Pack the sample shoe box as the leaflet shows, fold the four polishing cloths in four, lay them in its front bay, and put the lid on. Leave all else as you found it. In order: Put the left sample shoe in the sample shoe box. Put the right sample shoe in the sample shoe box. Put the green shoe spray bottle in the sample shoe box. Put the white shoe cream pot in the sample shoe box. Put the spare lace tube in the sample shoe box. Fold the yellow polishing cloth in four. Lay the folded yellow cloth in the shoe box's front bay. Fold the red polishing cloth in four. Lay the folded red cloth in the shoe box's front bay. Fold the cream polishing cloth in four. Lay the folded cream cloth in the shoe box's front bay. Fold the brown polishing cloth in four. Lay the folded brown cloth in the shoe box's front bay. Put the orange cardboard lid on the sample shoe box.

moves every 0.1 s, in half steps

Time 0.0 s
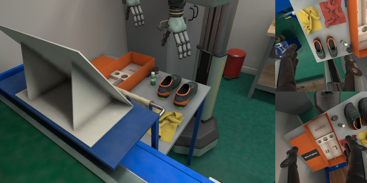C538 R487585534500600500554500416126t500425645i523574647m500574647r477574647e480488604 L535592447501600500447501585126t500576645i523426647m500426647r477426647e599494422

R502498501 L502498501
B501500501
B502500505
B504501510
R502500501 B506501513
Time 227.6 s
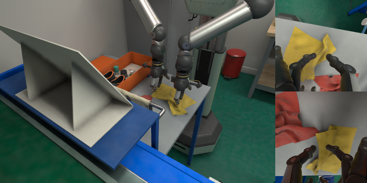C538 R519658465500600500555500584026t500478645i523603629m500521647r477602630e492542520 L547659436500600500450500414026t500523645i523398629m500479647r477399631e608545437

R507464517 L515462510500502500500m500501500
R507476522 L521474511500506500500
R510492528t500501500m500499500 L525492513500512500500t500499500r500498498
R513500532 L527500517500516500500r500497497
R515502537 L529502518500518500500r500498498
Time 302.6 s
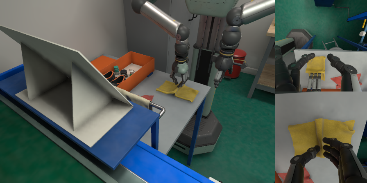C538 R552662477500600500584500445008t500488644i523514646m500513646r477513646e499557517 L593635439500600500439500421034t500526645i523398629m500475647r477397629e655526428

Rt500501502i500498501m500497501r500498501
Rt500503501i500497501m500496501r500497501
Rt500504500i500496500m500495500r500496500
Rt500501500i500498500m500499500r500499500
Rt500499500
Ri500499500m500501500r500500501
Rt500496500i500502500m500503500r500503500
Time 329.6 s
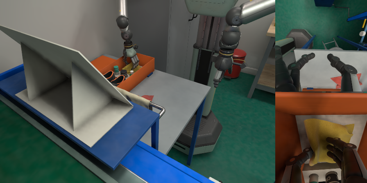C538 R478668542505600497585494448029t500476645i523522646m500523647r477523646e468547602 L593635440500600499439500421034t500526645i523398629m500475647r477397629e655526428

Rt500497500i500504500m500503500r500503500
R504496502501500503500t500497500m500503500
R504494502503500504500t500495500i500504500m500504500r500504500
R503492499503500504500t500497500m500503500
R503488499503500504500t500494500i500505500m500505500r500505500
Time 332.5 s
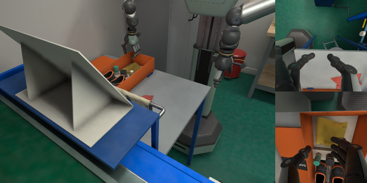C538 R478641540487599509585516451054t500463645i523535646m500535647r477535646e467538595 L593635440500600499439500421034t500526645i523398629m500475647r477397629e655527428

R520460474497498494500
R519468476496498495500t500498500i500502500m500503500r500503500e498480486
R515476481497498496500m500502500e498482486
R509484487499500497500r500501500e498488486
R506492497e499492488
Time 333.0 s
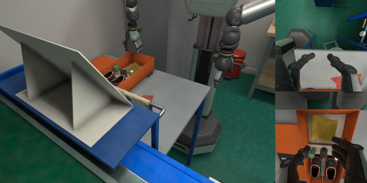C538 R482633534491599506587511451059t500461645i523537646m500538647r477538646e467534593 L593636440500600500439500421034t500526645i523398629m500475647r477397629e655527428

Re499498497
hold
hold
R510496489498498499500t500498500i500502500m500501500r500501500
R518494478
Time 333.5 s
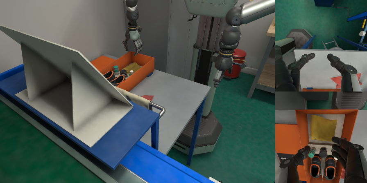C538 R483633533492599506587510452060t500461645i523538646m500538647r477538646e467534593 L593635440500600499439500421034t500526645i523398629m500475647r477397629e655527428

R527492466499498497500t500496500i500504500m500504500r500504500e497484453
R534492457497498496500t500498500i500502500m500502500r500502500e499474445
R538492448496496495500t500496500i500504500m500504500r500504500e502476436
R542492445498496495500t500498500i500501500m500501500r500501500
R539492442496496495500t500495500i500504500m500504500r500504500
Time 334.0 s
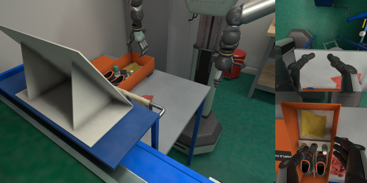C538 R491631521495600504588506454067t500457645i523541646m500542647r477542646e467529578 L593635439500600499439500421034t500526645i523398629m500475647r477397629e655526427

R537496442496496495500t500498500i500501500m500501500r500501500
R535496442496496495500t500496500i500505500m500505500r500505500
R532498442497496494500t500499500i500502500m500502500r500502500
R532498442t500496500i500505500m500505500r500505500
R531498441497496496500t500498500i500501500m500501500r500501500
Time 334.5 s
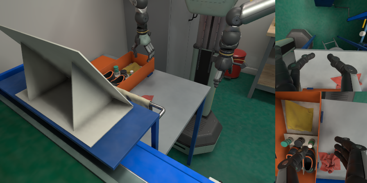C538 R500631504499600501590501456074t500454645i523545646m500546647r477546646e469529562 L593635440500600499439500421034t500526645i523398629m500475647r477397629e655526427

R529502441496494498500t500495500i500504500m500504500r500504500e517498441
R526508441498494499500t500498500i500501500m500501500r500501500e522500437
R522514441500496500500t500495500i500504500m500504500r500504500e525508434
R520520440500496500500t500499500i500501500m500501500r500501500e526514437
R518526439498494499500t500496500i500504500m500504500r500504500
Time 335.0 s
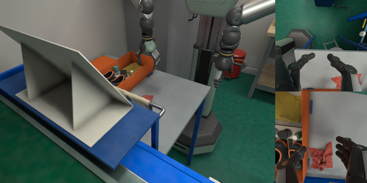C538 R507634487500600501592500461083t500449645i523549646m500549647r477549646e475530545 L593636439500600499439500421034t500526645i523398629m500475647r477397629e655527428

R517528441t500499500i500501500m500501500r500501500
R515528445499496502500t500496500i500504500m500504500r500504500
R512528450499496502500t500499500i500501500m500501500r500501500
R509522462t500496500i500504500m500504500r500504500
R504514475498498499500t500493500i500506500m500506500r500506500
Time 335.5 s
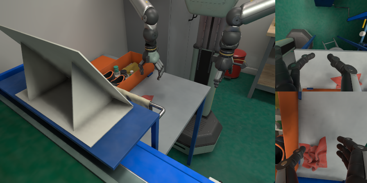C538 R510642472500600501593500464088t500447645i523552647m500552647r477552647e482536532 L593636439500600500439500421034t500526645i523398629m500475647r477397629e655527428

R501506489t500490500i500510500m500509500r500509500
R500502500t500491500i500509500m500509500r500509500
hold
hold
Rr500501500
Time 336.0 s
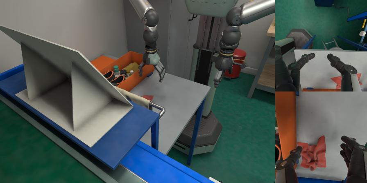C538 R511643470501600500594499465109t500437645i523563647m500563647r477563647e483537531 L593635439500600499439500421034t500526645i523398629m500475647r477397629e655527428

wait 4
Rt500499500i500502500r500502500
Rt500496500i500510498m500503500r500510498
Rt500493500i500525492m500507500r500524492
Rt500491500i500532487m500509500r500532487
Rt500493500i500525488m500507500r500525488
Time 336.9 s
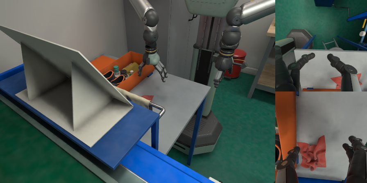C538 R511643470501600500594499465124t500429645i523587640m500570647r477586640e483537531 L593635439500600500439500421034t500526645i523398629m500475647r477397629e655527428

Ri500513491r500513491
Rt500498500i500507494r500507494
hold
Ri500504496r500504496
Rt500502501i500503497m500497501r500503497
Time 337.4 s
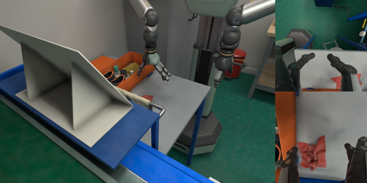C538 R511643470501600500594499465126t500424645i523599632m500574647r477600632e483537531 L593635439500600500439500421034t500526645i523398629m500475647r477397629e655527428

R499500502t500506502i500501499m500492503r500500499
R498500499t500503500i500504496m500498500r500503497
R497500496t500501500i500504496
R498500495t500502501i500502498m500496501r500503498
R498502495501500503500t500500499i500504496m500501499r500505496
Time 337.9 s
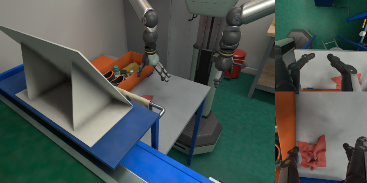C538 R510644469500600500594500465123t500428646i523598633m500568648r477599632e484537530 L593635439500600500439500421034t500526645i523398629m500475647r477397629e655527428

R497502496t500504499m500498499
R497504496t500507498m500496498
R497506496t500509499m500492499
R498506495t500505500m500499500
R498506495t500502501i500503497m500495501r500499500
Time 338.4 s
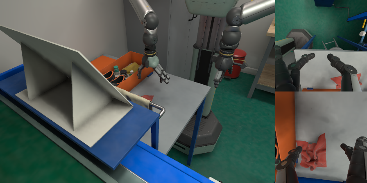C538 R509645467499600500594501465109t500437645i523598633m500563647r477601630e485538528 L593635439500600500439500421034t500526645i523398629m500475647r477397629e655527428

R499508497t500497500i500505496m500499500r500501499
R499510497t500501499m500495499
R499512497t500505499m500494499
R498512499t500509499m500491499r500503497
R498512499499500502500t500510500m500490500
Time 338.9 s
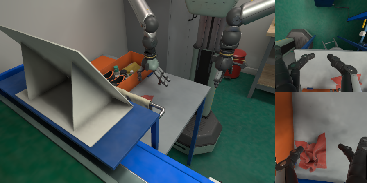C538 R509649466499600500594501465094t500442645i523601630m500554646r477600631e486540527 L593635439500600500439500421034t500526645i523398629m500475647r477397629e655527428

R498514499t500509500m500489500
R498516499t500507500m500494500
R498516499t500507500m500495500
R500516500t500507500m500495500
R500516500t500508500m500492500
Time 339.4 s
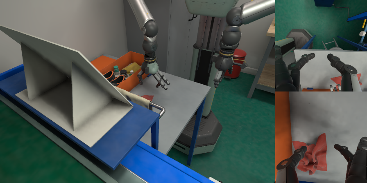C538 R508654465499600500594501465074t500452645i523602630m500543646r477599632e487543525 L593635439500600500439500421034t500526645i523398629m500475647r477397629e655527428

R500516500502500501500t500509500m500495500
R500518500t500509500m500494500e515510485
R500520500t500508500m500495500e512508490
R499520502t500508500m500492500
R499520502499500502500t500510500m500495500
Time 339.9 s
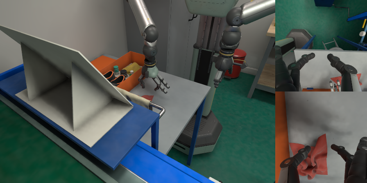C538 R508659464498600501594502465053t500463645i523602630m500534646r477599632e490546523 L593636439500600500439500421034t500526645i523398629m500475647r477397629e655526428

R499524502t500511500m500494500
R501532503t500505500m500495500
R500536504t500505500m500495500
R501538503t500506500m500495500
R501534503m500495500
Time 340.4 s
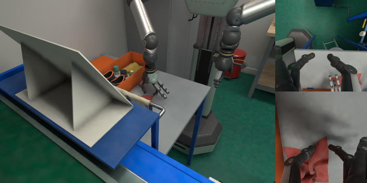C538 R508669464498600501594502465036t500473645i523602630m500527647r477599632e492552522 L593636439500600500439500421034t500526645i523398629m500475647r477397629e655526428

R501524503t500505500m500495500
R500514504t500501500m500499500
Rt500505499i500499500m500494499r500502498
R499500502t500501500i500501499m500499500r500503497
Rt500502499m500498499
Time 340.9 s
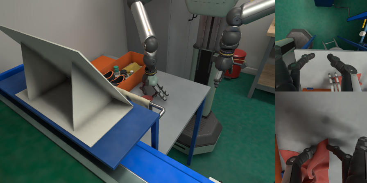C538 R508672464498600501594502465027t500477645i523599632m500522646r477598633e493555522 L593635439500600500439500421034t500526645i523398629m500475647r477397629e655526428

Rt500499500m500500501r500503498
Ri500503497
R501502503t500499500i500503497r500504496
R501504503
R501504503r500502498
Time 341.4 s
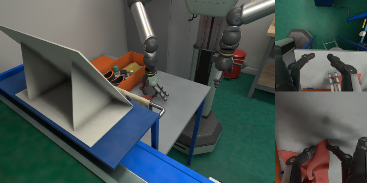C538 R508673464498600501594502465028t500476645i523600631m500522647r477602629e493555521 L593635439500600500439500421034t500526645i523398629m500475647r477397629e655526428

R501504503
R500504504
R498504504m500501500
hold
hold
R500504504
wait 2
